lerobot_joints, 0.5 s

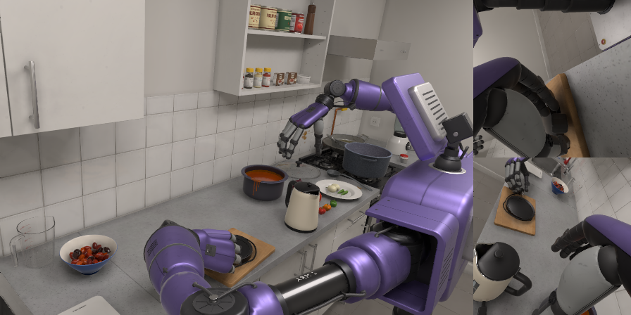R joints 126 54 -106 100 128 -64 -29, 697 -290 330, 0 0 -100, 33 95 0, 166, tips 26 -14 217, 37 177 219, 7 178 220, -22 179 213, -48 176 183. L joints 88 79 -98 112 140 -55 -149, 622 376 56, 57 -53 -63, 74 67 10, 60, tips 26 -39 218, 36 -124 219, 7 -125 219, -22 -126 213, -48 -129 192. Torso joints 467. Camera -146 1219 875, 60 -72 -34, -74 -66 10
{"right_j1.pos": 126.1, "right_j2.pos": 54.1, "right_j3.pos": -106.4, "right_j4.pos": 100.3, "right_j5.pos": 127.5, "right_j6.pos": -64.0, "right_j7.pos": -29.1, "right_grip.pos": 99, "right_thumb_x.pos": 26.0, "right_thumb_y.pos": -14.2, "right_thumb_z.pos": 217.5, "right_index_x.pos": 37.2, "right_index_y.pos": 177.5, "right_index_z.pos": 219.0, "right_middle_x.pos": 6.9, "right_middle_y.pos": 177.8, "right_middle_z.pos": 219.6, "right_ring_x.pos": -22.0, "right_ring_y.pos": 178.8, "right_ring_z.pos": 213.1, "right_little_x.pos": -48.4, "right_little_y.pos": 175.9, "right_little_z.pos": 182.7, "left_j1.pos": 87.8, "left_j2.pos": 79.3, "left_j3.pos": -97.7, "left_j4.pos": 112.0, "left_j5.pos": 140.3, "left_j6.pos": -55.3, "left_j7.pos": -149.0, "left_grip.pos": 35, "left_thumb_x.pos": 25.8, "left_thumb_y.pos": -38.8, "left_thumb_z.pos": 217.9, "left_index_x.pos": 36.2, "left_index_y.pos": -124.0, "left_index_z.pos": 219.1, "left_middle_x.pos": 6.8, "left_middle_y.pos": -125.3, "left_middle_z.pos": 219.4, "left_ring_x.pos": -22.0, "left_ring_y.pos": -125.9, "left_ring_z.pos": 212.7, "left_little_x.pos": -48.4, "left_little_y.pos": -129.3, "left_little_z.pos": 191.5, "t1.pos": 467.0}

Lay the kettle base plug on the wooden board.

{"right_j1.pos": 126.1, "right_j2.pos": 54.0, "right_j3.pos": -106.4, "right_j4.pos": 100.3, "right_j5.pos": 127.5, "right_j6.pos": -64.1, "right_j7.pos": -29.1, "right_grip.pos": 98, "right_thumb_x.pos": 25.8, "right_thumb_y.pos": -13.8, "right_thumb_z.pos": 217.4, "right_index_x.pos": 37.2, "right_index_y.pos": 177.7, "right_index_z.pos": 219.0, "right_middle_x.pos": 7.0, "right_middle_y.pos": 178.0, "right_middle_z.pos": 219.6, "right_ring_x.pos": -21.9, "right_ring_y.pos": 179.2, "right_ring_z.pos": 213.2, "right_little_x.pos": -48.6, "right_little_y.pos": 177.5, "right_little_z.pos": 182.4, "left_j1.pos": 86.5, "left_j2.pos": 79.6, "left_j3.pos": -97.3, "left_j4.pos": 111.5, "left_j5.pos": 142.3, "left_j6.pos": -55.1, "left_j7.pos": -152.9, "left_grip.pos": 33, "left_thumb_x.pos": 25.8, "left_thumb_y.pos": -42.0, "left_thumb_z.pos": 217.9, "left_index_x.pos": 37.4, "left_index_y.pos": -122.3, "left_index_z.pos": 219.4, "left_middle_x.pos": 6.8, "left_middle_y.pos": -121.8, "left_middle_z.pos": 219.4, "left_ring_x.pos": -22.0, "left_ring_y.pos": -123.1, "left_ring_z.pos": 212.7, "left_little_x.pos": -48.4, "left_little_y.pos": -127.9, "left_little_z.pos": 191.5, "t1.pos": 466.8}
